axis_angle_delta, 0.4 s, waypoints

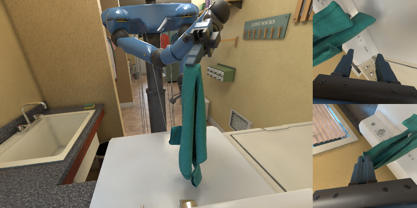R 688 44 1406, 52 -58 -62, -44 45 -78, 3. L 572 112 1144, 80 1 -60, -46 64 -61, 51. Base. Camera 1113 -103 1478, -91 7 -40, 11 99 -7

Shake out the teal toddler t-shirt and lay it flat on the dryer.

right position: -0.4 1.2 0.6; rotation: -0.48 -0.33 -0.81 5.8; gripper: 0.3
left position: -0.2 0.0 2.0; rotation: 0.93 -0.33 -0.16 15.9
base: 0.0 0.0 0.0
